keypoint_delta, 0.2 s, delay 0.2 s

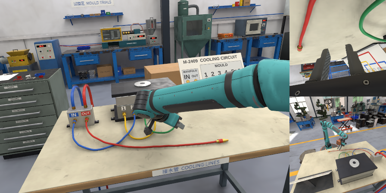R 114 416 725, 56 67 48, -65 0 76, 30. Camera 1344, -2 36 93, 100 7 0

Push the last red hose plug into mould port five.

R608505483515500453538500468
